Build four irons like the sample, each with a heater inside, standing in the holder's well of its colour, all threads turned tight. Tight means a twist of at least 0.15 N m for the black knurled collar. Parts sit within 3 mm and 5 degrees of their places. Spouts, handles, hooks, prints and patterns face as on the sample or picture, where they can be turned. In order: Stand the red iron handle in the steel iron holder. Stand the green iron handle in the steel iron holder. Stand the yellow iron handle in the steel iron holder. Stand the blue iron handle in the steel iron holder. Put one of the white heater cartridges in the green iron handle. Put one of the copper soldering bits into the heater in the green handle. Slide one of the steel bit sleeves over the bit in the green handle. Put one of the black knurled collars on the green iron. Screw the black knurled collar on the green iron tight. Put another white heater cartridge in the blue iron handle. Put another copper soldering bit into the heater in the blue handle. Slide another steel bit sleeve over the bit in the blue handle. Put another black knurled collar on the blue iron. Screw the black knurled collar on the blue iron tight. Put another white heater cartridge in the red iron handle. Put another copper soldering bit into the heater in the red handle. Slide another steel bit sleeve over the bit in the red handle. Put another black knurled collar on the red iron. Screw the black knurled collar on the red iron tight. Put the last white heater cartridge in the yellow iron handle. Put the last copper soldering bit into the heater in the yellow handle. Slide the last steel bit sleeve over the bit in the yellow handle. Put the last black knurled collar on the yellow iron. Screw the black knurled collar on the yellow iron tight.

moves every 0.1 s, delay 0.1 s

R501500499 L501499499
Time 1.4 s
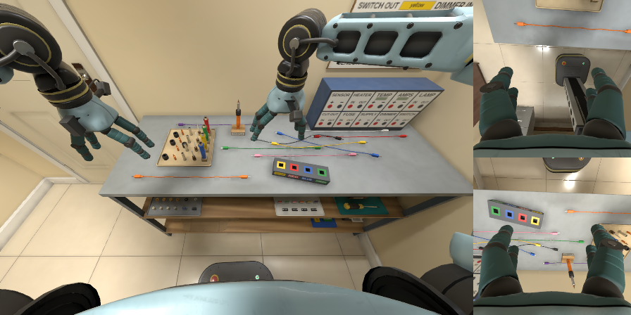C552 R530577330500600500400500496112t519434631i519566631m481566631r481434631e592517285 L431572309500600500600500505112t519566631i519434631m481434631r481566631e381531252 E498552

R501497499 L501496499
R501490499e499491501 L501489499e501490501
R501480499e499482501 L500481499e500482501
R500475499e499475501 L500475498e500475501
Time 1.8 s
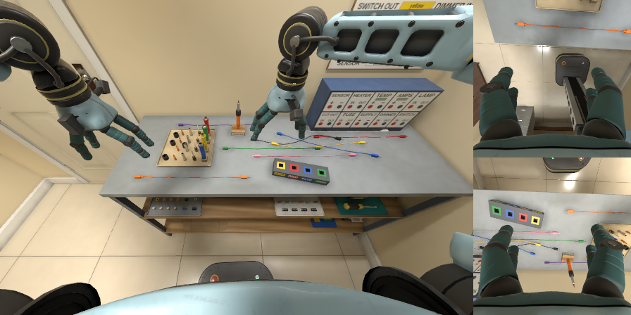C552 R530576330500600500400500496112t519434631i519566631m481566631r481434631e592517285 L431572309500600500600500505112t519566631i519434631m481434631r481566631e382530252 E498552

R501476498e499475501 L501476498e500474501
R501482498e499481501 L501481499e500479501
R501490499
hold
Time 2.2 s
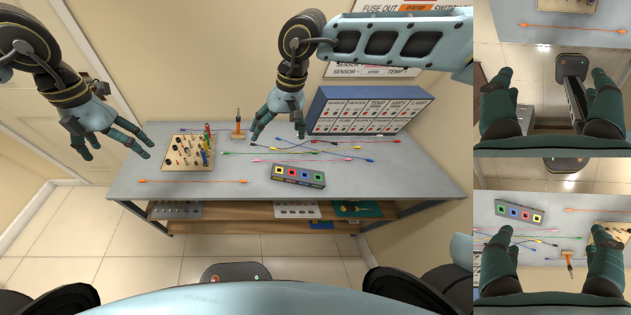C552 R530577330500600500400500496112t519434631i519566631m481566631r481434631e592517285 L431572310500600500600500505112t519566631i519434631m481434631r481566631e381530253 E498552

hold
hold
hold
hold
B501503501
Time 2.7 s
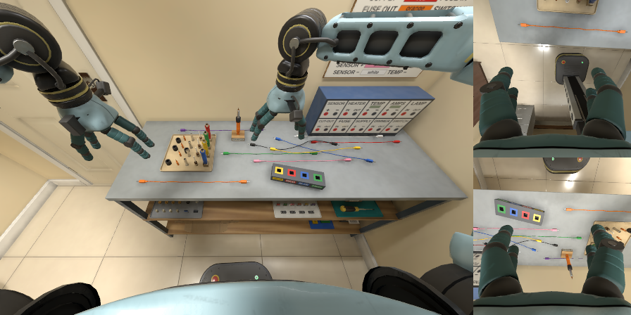C552 R530577330500600500400500496112t519434631i519566631m481566631r481434631e592517285 L431572310500600500600500505112t519566631i519434631m481434631r481566631e381530252 E498552

B505511504
L499500499 B509521508
B513530511
B517539514
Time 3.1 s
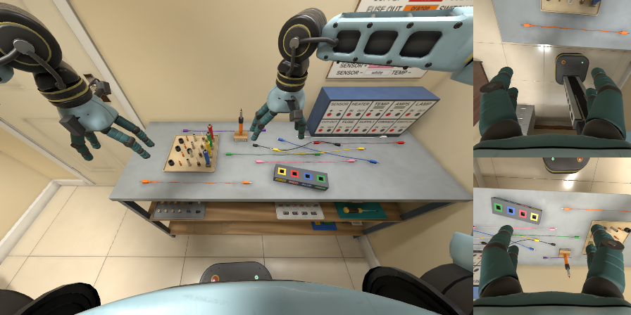C552 R530577330499600500400499496112t519434631i519566631m481566631r481434631e588517287 L430572310500600500600500505112t519566631i519434631m481434631r481566631e377531253 E497552

B520547517
B523553520
B524557521
B525560522
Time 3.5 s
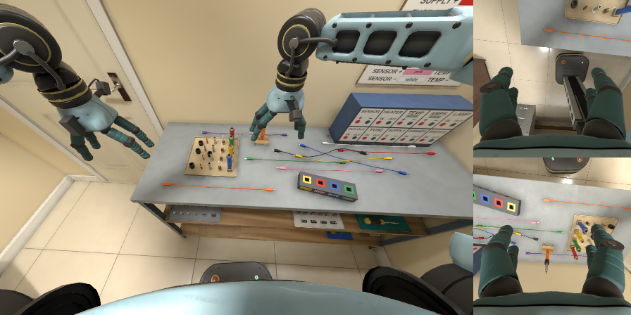C552 R530577330500600500400500496112t519434631i519566631m481566631r481434631e588517287 L431572310500600500600500505112t519566631i519434631m481434631r481566631e377530253 E498552

B526562523
B526561523
B525559522
B524556521
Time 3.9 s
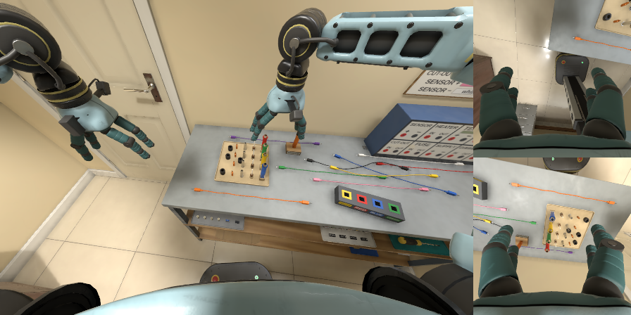C552 R530577330500600500400500496112t519434631i519566631m481566631r481434631e589517287 L431572309500600499600500505112t519566631i519434631m481434631r481566631e378530252 E498552

B522551519
B519545516
B516537513
B512528510
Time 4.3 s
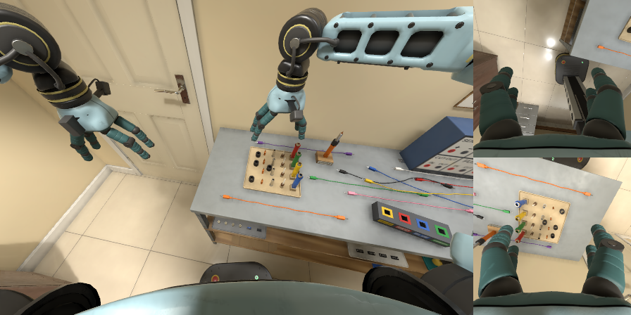C552 R531577330500600500400500496112t519434631i519566631m481566631r481434631e592517285 L431572309501600499600499505112t519566631i519434631m481434631r481566631e381530252 E498552

B508519507
B504509504
hold
hold
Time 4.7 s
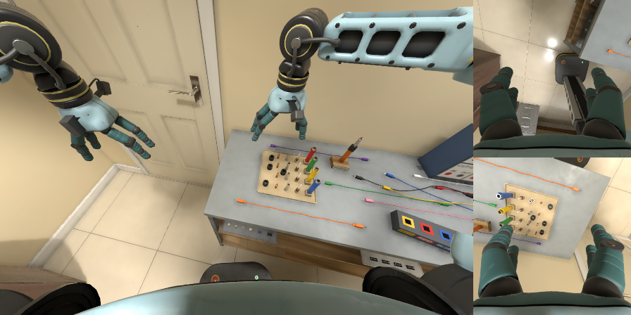C552 R531577330500600500400500496112t519434631i519566631m481566631r481434631e594517284 L432572309501600499600499505112t519566631i519434631m481434631r481566631e383530252 E498552

hold
hold
hold
hold
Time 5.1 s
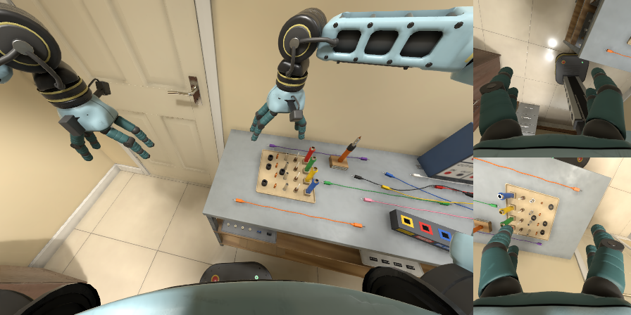C552 R530577330500600500400500496112t519434631i519566631m481566631r481434631e592517285 L431572309500600500600500505112t519566631i519434631m481434631r481566631e381530252 E498552

hold
hold
hold
hold
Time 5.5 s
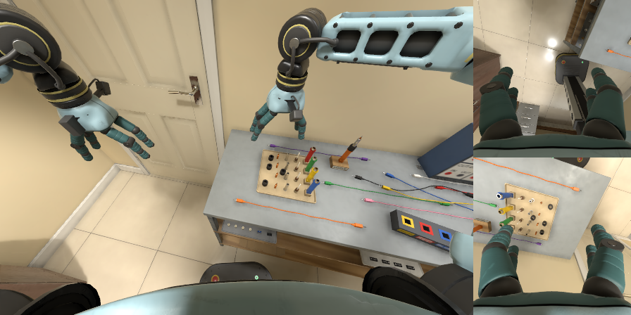C552 R530577330500600500400500496112t519434631i519566631m481566631r481434631e592517285 L431572309500600500600500505112t519566631i519434631m481434631r481566631e381530252 E498552

hold
E496500
E478499
E447498
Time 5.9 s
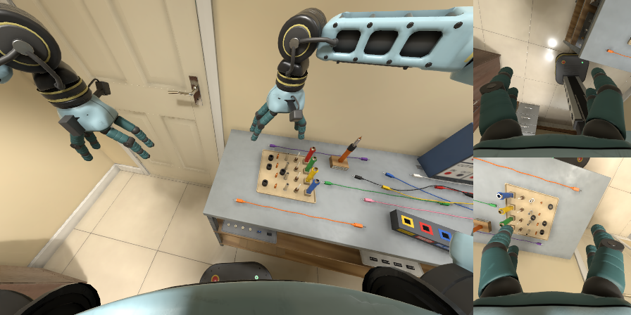C552 R529577330500600500400500495112t519434631i519566631m481566631r481434631e592517286 L430572309500600500600500506112t519566631i519434631m481434631r481566631e381530251 E497552

E413496
E385495
E372494
E374494
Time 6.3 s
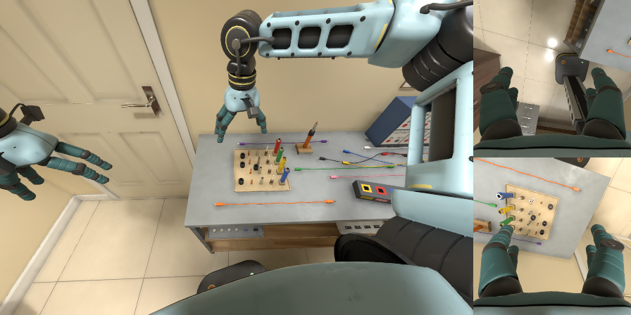C551 R490577333500600500409500459112t519434631i519566631m481566631r481434631e564517315 L405573277500600500591500542112t519566631i519434631m481434631r481566631e381531205 E476551

E393495
E425496
hold
hold
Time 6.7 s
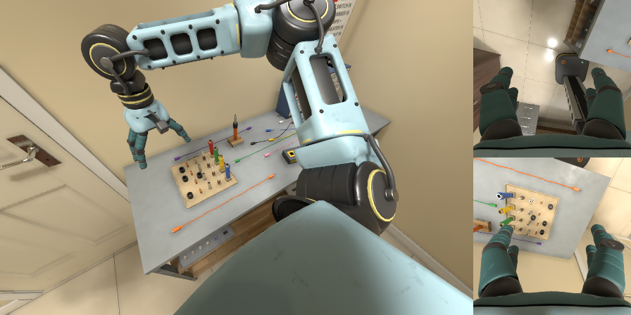C549 R446578318500600500435500424112t519434631i519566631m481566631r481434631e522518333 L394573231501600500564500577112t519566631i519434631m481434631r481566631e402531156 E450550

hold
hold
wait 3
R501498500t500512500i500488500m500488500r500512500
R502497501
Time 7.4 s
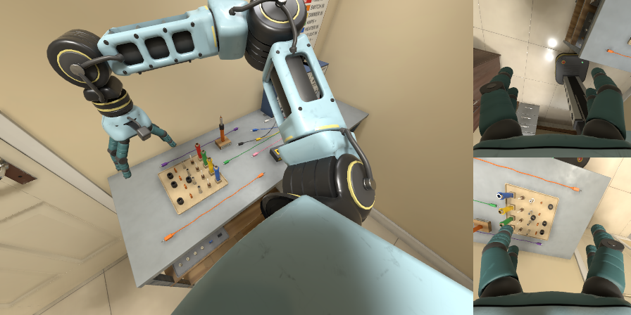C549 R443578316500600500438500422112t519435631i519565631m481565631r481435631e518518333 L394573227501600500562500579112t519566631i519434631m481434631r481566631e405531152 E448550

R502497504t500511500i500489500m500489500r500511500
R503498508t500510499i500490499m500490499r500510499
R503500512501501501500t500511500i500490500m500490500r500510500
R504502515501502501500t500511500i500489500m500489500r500511500
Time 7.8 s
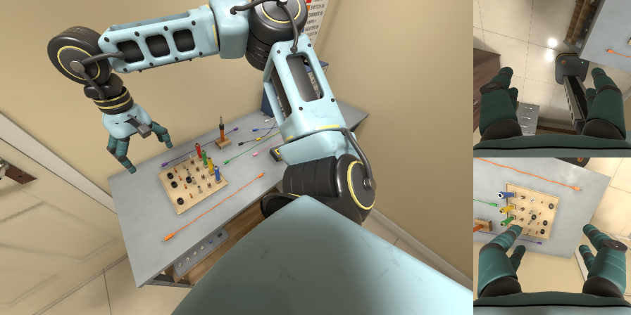C549 R444577318500600500438500422084t519451631i519551631m481551631r481449631e519518334 L394573227501600500562500579112t519566631i519434631m481434631r481566631e405531152 E448550

R504505518501502501500t500512500i500489500m500489500r500511500
R505507521501502502500t500511500i500489500m500489500r500511500
R505509525502503502500t500512500i500489500m500489500r500511500
R506511527502503502500t500512500i500489500m500489500r500511500
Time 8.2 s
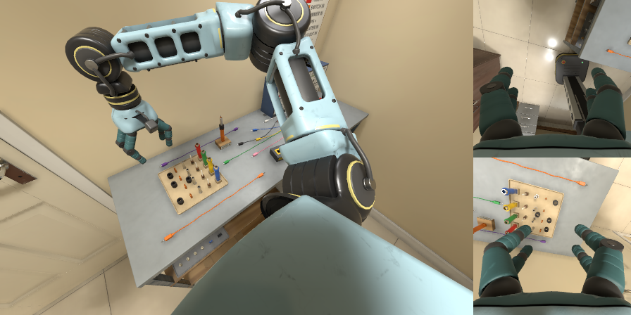C549 R445579325498600501436500423057t519465631i519538631m481538631r481462631e522520336 L394573227501600500562500579112t519566631i519434631m481434631r481566631e405531152 E448550

R506513529502504502500t500507500i500488500m500488500r500512500
R506514530502503502500t500506500i500493500m500493500r500507500
R506515531502504502500i500494500m500494500r500506500
R506516531502504502500t500504499i500494499m500494499r500506499
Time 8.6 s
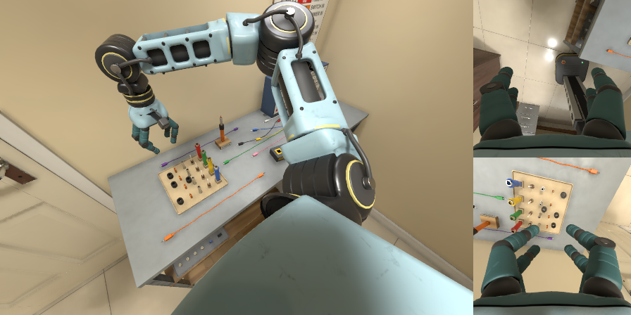C549 R446584335496600503433500426036t519475631i519527632m481527632r481473632e525523338 L394573227501600500562500579112t519566631i519434631m481434631r481566631e405531152 E448550

R506517531503504502500t500511497i500484495m500484495r500516495
R506517531503503502500t500501500i500498500m500498500r500502500
R506517530503503502500t500497501
R506517530503503503500
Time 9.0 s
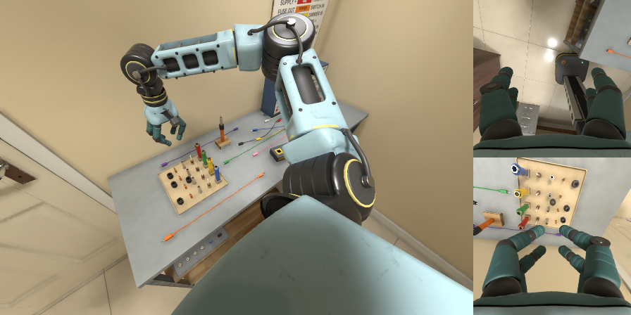C549 R448590347494600506429500429021t519481630i519518630m481518630r481482630e528527340 L394573227501600500562500579112t519566631i519434631m481434631r481566631e405531152 E448550

R506518530502504503500
R506518529502504502500
R506518529503504502500i500501500m500501500r500499500
R505518528503503502500
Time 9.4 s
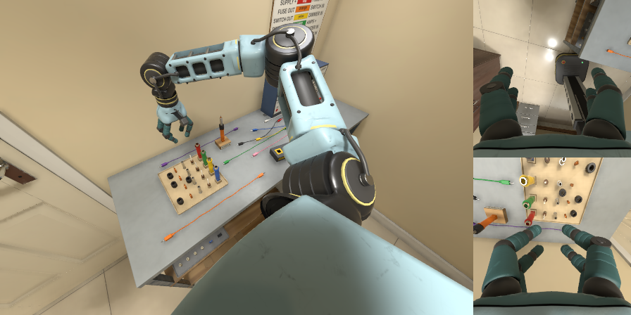C549 R449597358492599509426500433030t519477631i519522631m481522631r481478631e529531342 L394573227501600500562500579112t519566631i519434631m481434631r481566631e405531152 E448550

R505518527503503502500e501514504
R505517525502503502500
R505516523502503502500
R504515521502503502500
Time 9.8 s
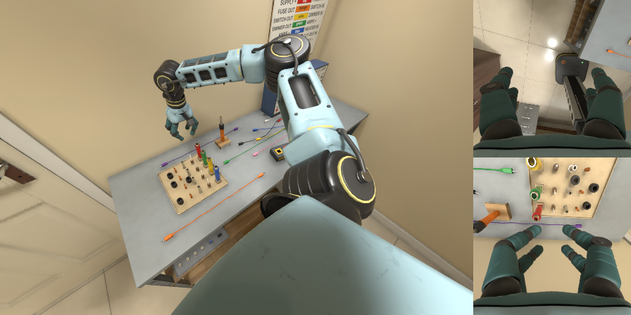C549 R451603368490599512424500435030t519477631i519523631m481523631r481477631e530536343 L394573227501600500562500579112t519566631i519434631m481434631r481566631e405531152 E448550

R504515518502503501500
R504514516502502501500
R503512513502502501500
R503511512502502501500
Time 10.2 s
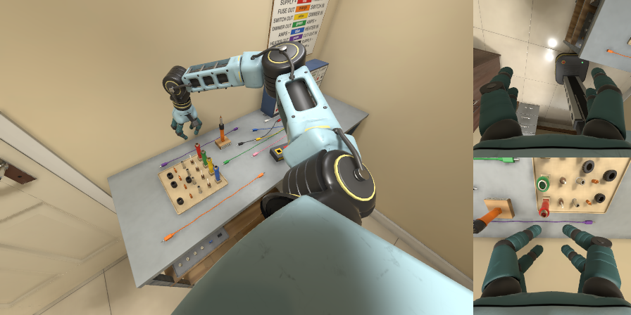C549 R452609375489598514422500438030t519477631i519523631m481523631r481477631e529538343 L394573227501600500562500579112t519566631i519434631m481434631r481566631e405531152 E448550

R502511509
R502510507501501501500
R502508504
R502507501
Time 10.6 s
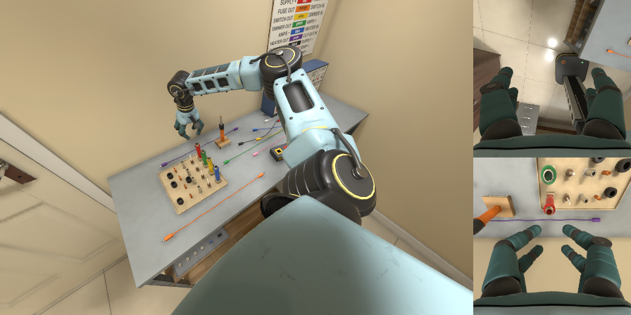C549 R453613379488598515420500439030t519477631i519523631m481523631r481477631e529540344 L394573227501600500562500579112t519566631i519434631m481434631r481566631e405531152 E448550

R501504500
R501503499
hold
hold
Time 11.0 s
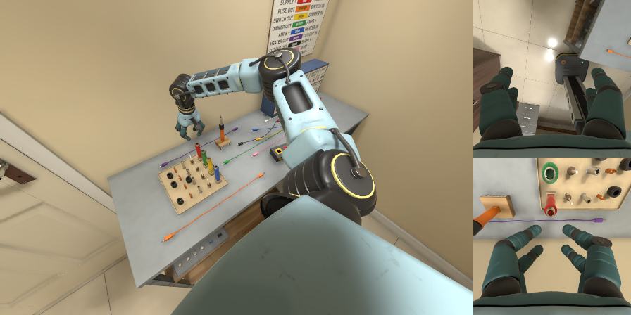C549 R453615379488598516420500439030t519477631i519523631m481523631r481477631e529541344 L394573227501600500562500579112t519566631i519434631m481434631r481566631e405531152 E448550

hold
hold
hold
R501499499
R501498499
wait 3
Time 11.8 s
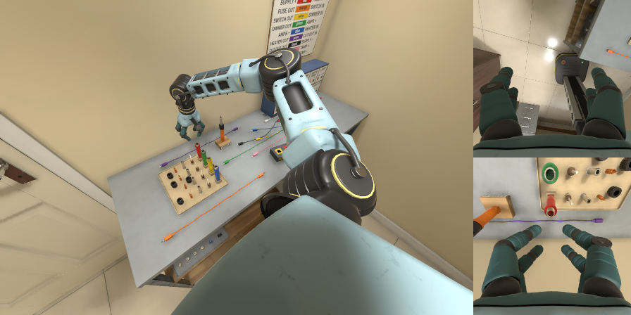C549 R453615379488598516420500439030t519477631i519523631m481523631r481477631e529540344 L394573227501600500562500579112t519566631i519434631m481434631r481566631e405531152 E448550

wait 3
R502502498
R502506498
R504513497
R505520497
R505525497e501515502
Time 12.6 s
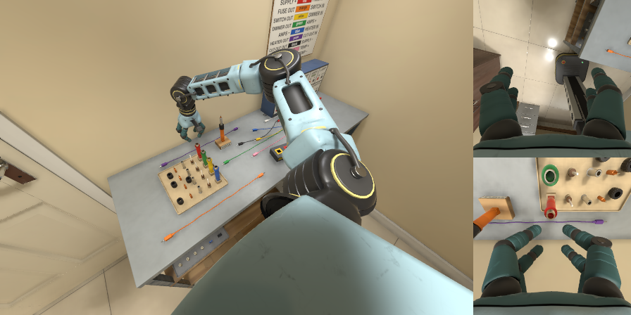C549 R453618378488598516421500439030t519477631i519523631m481523631r481477631e529542344 L394573227501600500562500579112t519566631i519434631m481434631r481566631e405531152 E448550

R505525497
R503523498
R502519499
R501513499
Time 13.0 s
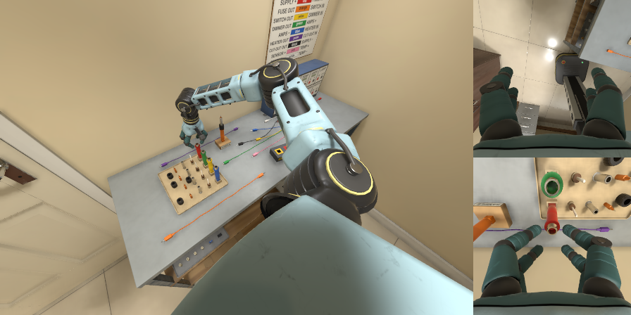C549 R455627378488598516420500439030t519477631i519523631m481523631r481477631e529547344 L394573227500600500562500579112t519566631i519434631m481434631r481566631e405531152 E448550

R501508499
hold
hold
hold
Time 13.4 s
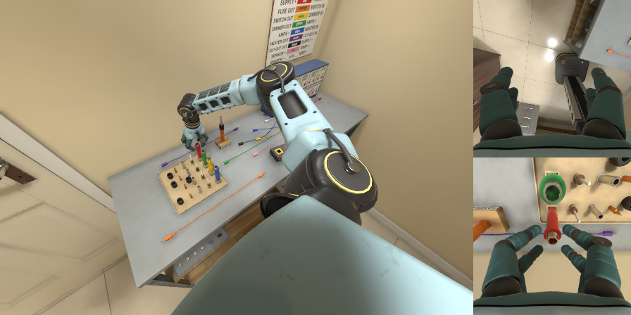C549 R455630378488598516420500439030t519477631i519523631m481523631r481477631e528548345 L394573227501600500562500579112t519566631i519434631m481434631r481566631e405531152 E448550

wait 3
R500500499t500505500i500494500m500494500r500506500
R500501499
Rt500506500i500494500m500494500r500506500
Rt500505500i500494500m500494500r500506500
R501500500t500501500i500498500m500498500r500502500
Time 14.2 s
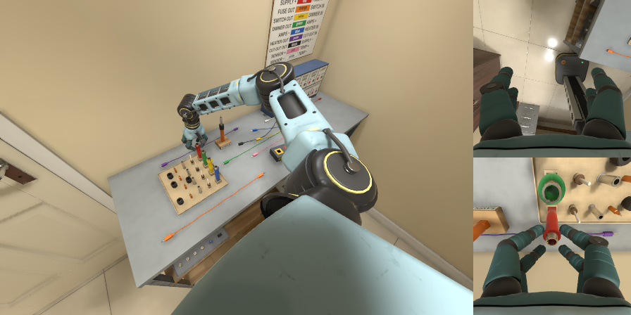C549 R454631378488598516420500439019t519482631i519517631m481517631r481483631e528548345 L394573227501600500562500579112t519566631i519434631m481434631r481566631e405531152 E448550

R501499500t500506497i500490496m500491496r500509496
R501496499t500511495i500482492m500484492r500516492
R501492499t500515494i500477489m500479490r500521490
R501483499m500485493r500515493
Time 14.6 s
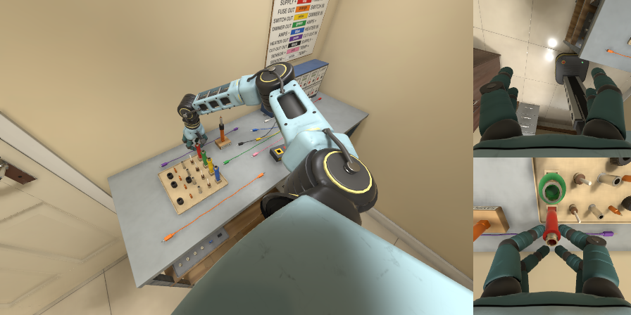C549 R454630378488598516420500439015t519484630i519515631m481506627r481494627e528547345 L394573227501600500562500579112t519566631i519434631m481434631r481566631e405531152 E448550

R502476499
R506471500
R512470501500501500500
R525473502500502500500
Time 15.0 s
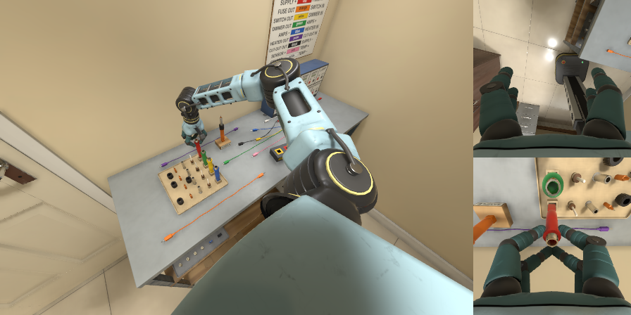C549 R456622378488598516420500439014t519485630i519515631m481506627r481494627e533544345 L394573227501600500562500579112t519566631i519434631m481434631r481566631e405531152 E448550

R538477504500503500500
R551482505500503500500
R558486506500504500500
R562491507500504499500
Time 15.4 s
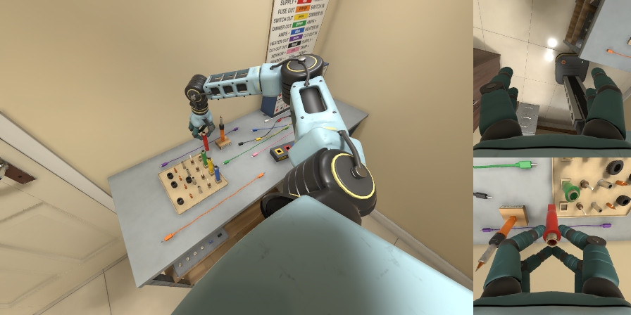C549 R469614380488598517418500442014t519485630i519515631m481506627r481494627e549544343 L394573227501600500562500579112t519566631i519434631m481434631r481566631e405531152 E448550

R563494507499504499500
R564496506499504499500
R565497506500504499500
R565498506500504499500
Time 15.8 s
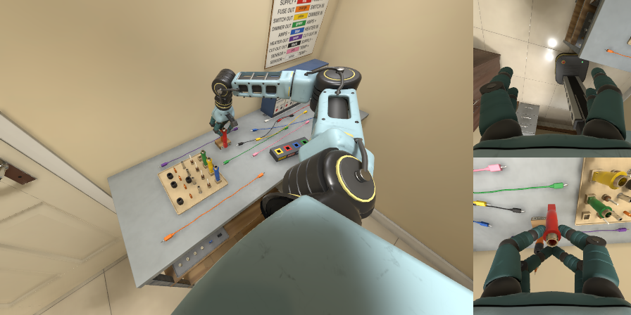C549 R492611382489598517416499446014t519485630i519515631m481506627r481494627e568551336 L394573227501600500562500579112t519566631i519434631m481434631r481566631e404531152 E448550

R565499507500504499500
R564501507500504499500
R565502507500504499500
R565503506500504499500
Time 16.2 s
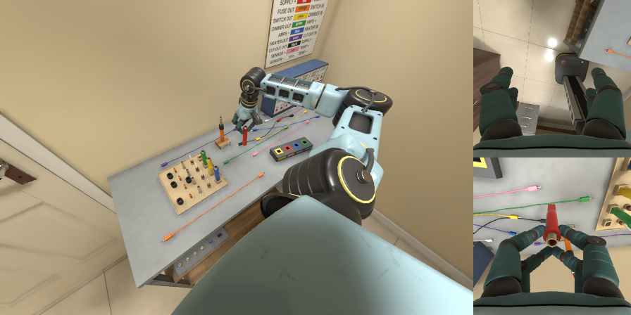C549 R515611385489598517413499450014t519485630i519515631m481506627r481494627e582559326 L394573227501600500562500579112t519566631i519434631m481434631r481566631e404531152 E448550

R565503506500504499500e523517472
R564504506500504499500e520517472
R563506506500504499500e516514475
R560507506500504499500e513511478
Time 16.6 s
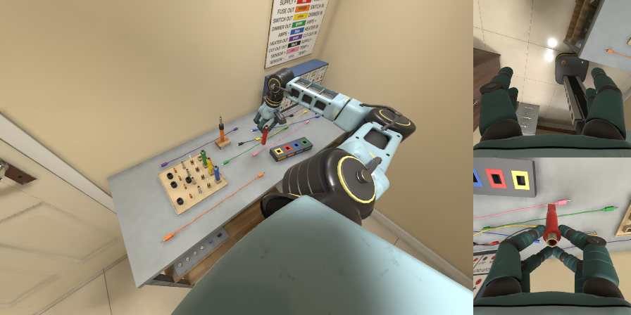C549 R538613388490598518411499455014t519485630i519515631m481506627r481494627e590565316 L393573227501600500562500579112t519566631i519434631m481434631r481566631e404531152 E448550

R555508505500504499500
R548508505
R541508504500503499500
R532508503
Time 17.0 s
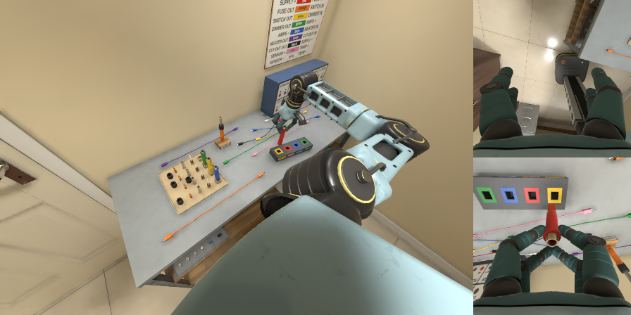C549 R557616390491598518409499458014t519485630i519515631m481506627r481494627e593567310 L393573227501600500562500579112t519566631i519434631m481434631r481566631e404531152 E448550

R523509501
R514509500
R507507499
R502504499
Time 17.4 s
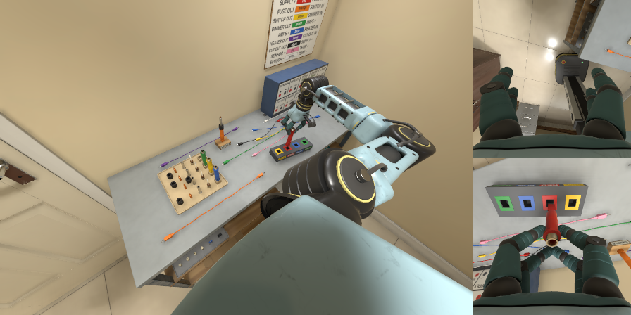C549 R564619391492598518409500460014t519485630i519515631m481506627r481494627e593567309 L393573227500600500562500579112t519566631i519434631m481434631r481566631e404531153 E448550

hold
hold
hold
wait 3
R500499498
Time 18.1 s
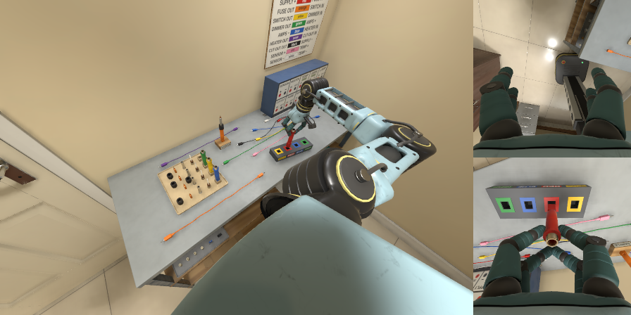C549 R565620391492598518409500460014t519485630i519515631m481506627r481494627e594567309 L393573227500600500562500579112t519566631i519434631m481434631r481566631e404531153 E448550

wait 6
R501501498500500501500
R501503498500499501500
R501505498e499506499
R501505498e499504500
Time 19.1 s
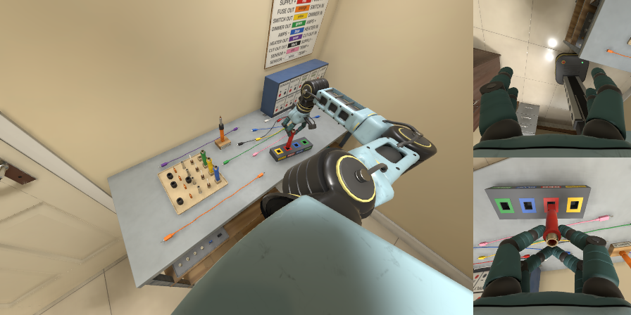C549 R565621391491598518409499459014t519485630i519515631m481506627r481494627e594568308 L393573227500600500562500579112t519566631i519434631m481434631r481566631e404531153 E448550

R501504499
R501503499
R500502499
R500502499
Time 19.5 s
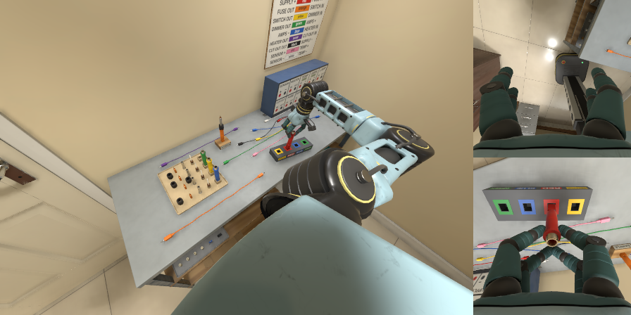C549 R565623391491598518409499459014t519485630i519515631m481506627r481494627e593568308 L393573227500600500562500579112t519566631i519434631m481434631r481566631e404531152 E448550

hold
hold
Ri500477489
hold
R500499498
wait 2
R501502499
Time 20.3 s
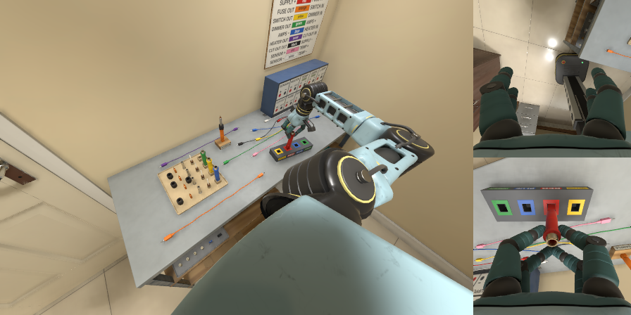C549 R565624391491598518409499459014t519485630i519515631m481506627r481494627e593568308 L393573227500600500562500579112t519566631i519434631m481434631r481566631e404531153 E448550

R501506499
R500509499
R500510499t500510497i500482493m500491496r500509496
R500510498t500503499i500494498m500497499r500503499
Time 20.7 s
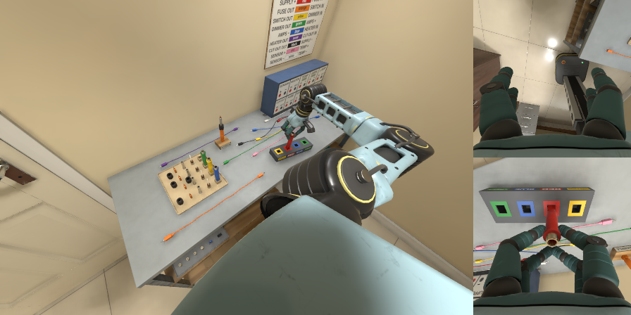C549 R565626391491598518409499459014t519485630i519515631m481506627r481494627e593569308 L393573227500600500562500579112t519566631i519434631m481434631r481566631e404531153 E448550

R501508498t500499500i500501500m500501500r500499500
R501505498t500497500i500503500m500503500r500497500
Rt500495500i500505500m500505500r500495500
R500500499t500494500i500506500m500511502r500489502
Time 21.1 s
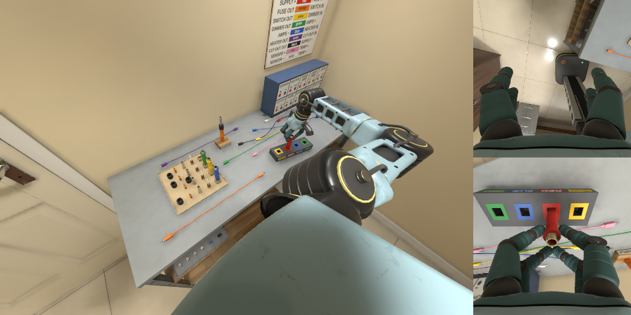C549 R565629391491598518409499459020t519482631i519518631m481508628r481492628e593569308 L393573227500600500562500579112t519566631i519434631m481434631r481566631e404531152 E448550

Rt500497500m500511503r500489503
Ri500502500m500510502r500490502
R500498499m500506502r500494502
R500495499m500504501r500496501
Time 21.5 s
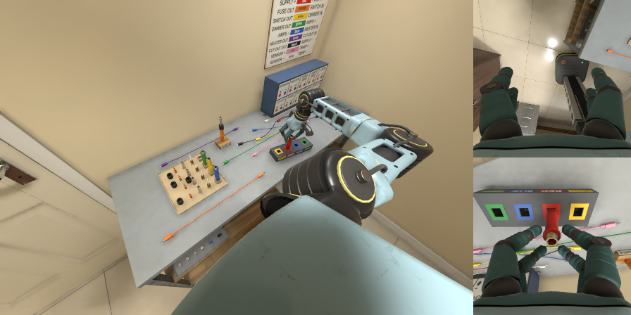C549 R565629391491598518409499459028t519478631i519522631m481519630r481481630e593569308 L393573227500600500562500579112t519566631i519434631m481434631r481566631e404531153 E448550

R500490498t500499501i500501500m500503501r500497501
R501481498t500499500e500501500
R500473498t500499500e500501500
R494469497
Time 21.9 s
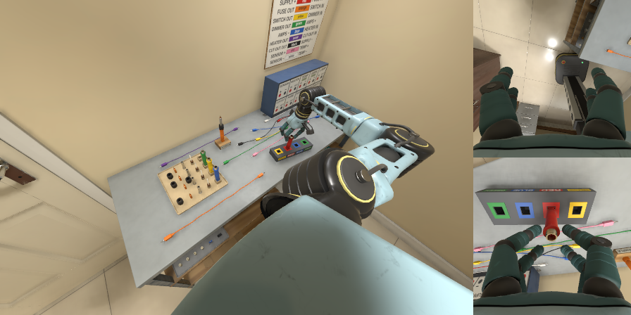C549 R565625391491598518409499459030t519477631i519523631m481522631r481478631e593569308 L393573227500600500562500579112t519566631i519434631m481434631r481566631e404531152 E448550

R484469496500499500500
R470472492500498500500
R457476489500497500500
R447482486500496500500e493495514
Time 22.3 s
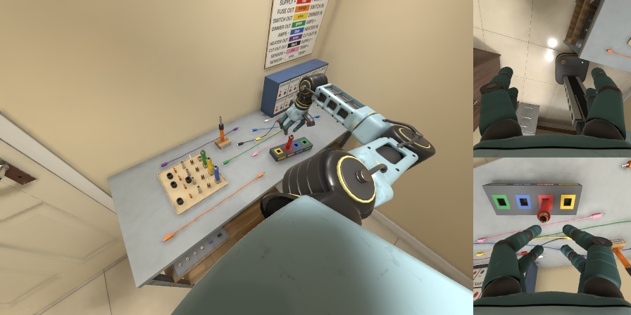C549 R558614389491598518409499457030t519477631i519523631m481522631r481478631e593566310 L393573227500600500562500579112t519566631i519434631m481434631r481566631e404531153 E448550

R441486486500496500500e490495518
R438490485500496500500e488492521
R437493484500496500500e485490524
R437496484500496501500e482488526
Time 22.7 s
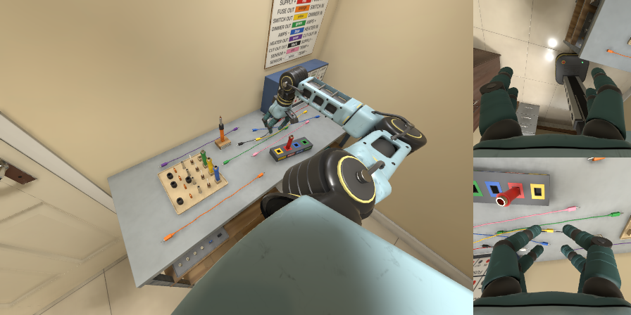C549 R536609384491598518412500453030t519477631i519523631m481523631r481477631e589564317 L393573227500600500562500579112t519566631i519434631m481434631r481566631e404531153 E448550

R437497484500496501500e480486527
R437499484499496501500
R437501484499496501500
R437502484500496501500
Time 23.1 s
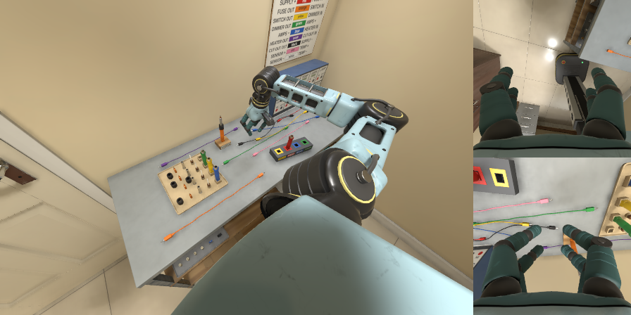C549 R513609379490598517414500449030t519477631i519523631m481523631r481477631e580558328 L393573227500600500562500579112t519566631i519434631m481434631r481566631e404531152 E448550

R437504485500496501500
R437506485500496501500
R438508485500496501500
R439511485500496501500e450480522
